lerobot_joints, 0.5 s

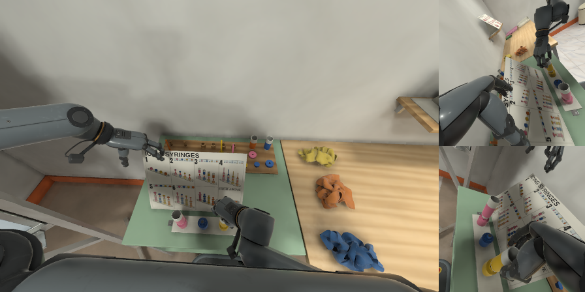R joints -5 41 -67 130 -8 -58 31, 289 -5 142, 1 -1 -100, 70 71 0, 44, tips 17 16 124, 26 77 125, 6 77 124, -13 41 65. L joints 61 109 -78 132 126 -39 -54, 419 279 315, 0 0 -100, -34 94 0, 96, tips 17 12 122, 29 -106 123, 6 -107 125, -13 -40 66. Torso joints 837. Base. Camera 124 3 785, 62 3 -79, 5 -100 0
{"right_j1.pos": -4.9, "right_j2.pos": 40.8, "right_j3.pos": -67.0, "right_j4.pos": 130.4, "right_j5.pos": -8.0, "right_j6.pos": -57.9, "right_j7.pos": 30.8, "right_grip.pos": 46, "right_thumb_x.pos": 17.1, "right_thumb_y.pos": 16.3, "right_thumb_z.pos": 123.9, "right_index_x.pos": 26.3, "right_index_y.pos": 77.1, "right_index_z.pos": 124.9, "right_middle_x.pos": 5.6, "right_middle_y.pos": 76.7, "right_middle_z.pos": 124.4, "right_ring_x.pos": -13.2, "right_ring_y.pos": 40.6, "right_ring_z.pos": 64.7, "left_j1.pos": 61.5, "left_j2.pos": 108.8, "left_j3.pos": -77.6, "left_j4.pos": 131.6, "left_j5.pos": 125.7, "left_j6.pos": -38.6, "left_j7.pos": -53.5, "left_grip.pos": 100, "left_thumb_x.pos": 16.8, "left_thumb_y.pos": 12.5, "left_thumb_z.pos": 121.9, "left_index_x.pos": 29.0, "left_index_y.pos": -105.8, "left_index_z.pos": 123.5, "left_middle_x.pos": 5.6, "left_middle_y.pos": -107.1, "left_middle_z.pos": 124.7, "left_ring_x.pos": -13.1, "left_ring_y.pos": -40.0, "left_ring_z.pos": 66.4, "t1.pos": 837.4, "forward.pos": 0.0, "left.pos": 0.0, "turn_left.pos": 0.0}

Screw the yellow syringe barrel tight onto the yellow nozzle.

{"right_j1.pos": 34.7, "right_j2.pos": 53.8, "right_j3.pos": -80.6, "right_j4.pos": 129.7, "right_j5.pos": 56.9, "right_j6.pos": -45.6, "right_j7.pos": -26.3, "right_grip.pos": 46, "right_thumb_x.pos": 17.2, "right_thumb_y.pos": 16.4, "right_thumb_z.pos": 123.9, "right_index_x.pos": 26.7, "right_index_y.pos": 77.4, "right_index_z.pos": 124.8, "right_middle_x.pos": 5.6, "right_middle_y.pos": 76.8, "right_middle_z.pos": 124.4, "right_ring_x.pos": -13.3, "right_ring_y.pos": 40.5, "right_ring_z.pos": 66.0, "left_j1.pos": 61.3, "left_j2.pos": 108.8, "left_j3.pos": -77.7, "left_j4.pos": 131.5, "left_j5.pos": 125.8, "left_j6.pos": -38.5, "left_j7.pos": -53.8, "left_grip.pos": 100, "left_thumb_x.pos": 16.9, "left_thumb_y.pos": 12.8, "left_thumb_z.pos": 122.4, "left_index_x.pos": 28.9, "left_index_y.pos": -106.2, "left_index_z.pos": 123.9, "left_middle_x.pos": 5.6, "left_middle_y.pos": -107.3, "left_middle_z.pos": 124.7, "left_ring_x.pos": -13.3, "left_ring_y.pos": -40.3, "left_ring_z.pos": 66.0, "t1.pos": 838.7, "forward.pos": 0.0, "left.pos": 0.0, "turn_left.pos": 0.0}
